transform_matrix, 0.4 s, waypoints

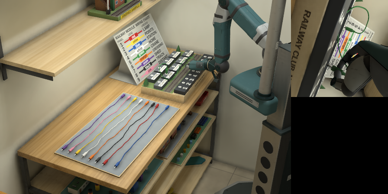R 563 59 918, 81 -44 -39, 50 86 6, 1, tips 18 34 107, 19 56 108, 7 45 65. Base. Camera -1200 1541 2102, 71 -47 -52, -55 -84 0
matrix: -0.307 0.505 0.807 0.563 0.247 0.861 -0.444 0.059 -0.919 0.063 -0.389 0.918; gripper: 0.001; thumb: 0.018 0.034 0.107; index: 0.019 0.056 0.108; middle: 0.007 0.045 0.065
base: 0.000 0.000 0.000

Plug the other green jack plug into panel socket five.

matrix: -0.308 0.505 0.807 0.563 0.247 0.861 -0.444 0.059 -0.919 0.062 -0.390 0.913; gripper: 0.000; thumb: 0.019 0.038 0.105; index: 0.020 0.051 0.106
